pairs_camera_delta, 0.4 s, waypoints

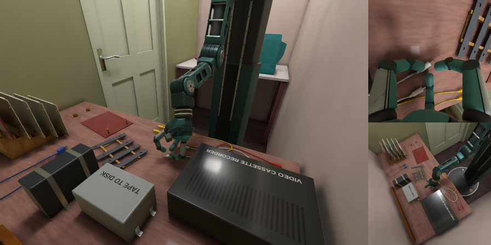R -59 113 613, -39 80 45, -54 -60 60, 22, tips 0 -19 136, 17 10 136, -17 10 136. Base. Camera 438, 1 -85 -52

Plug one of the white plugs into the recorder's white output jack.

position x=+22 y=-13 z=-5 rotation rx=-0.7 ry=-3.5 rz=+5.9 grip=-1 thumb thumb_x=+0 thumb_y=+0 thumb_z=+0 index index_x=+0 index_y=+0 index_z=+0 middle middle_x=+0 middle_y=+0 middle_z=+0 | base forward=+0 left=+0 turn_left=+0.0
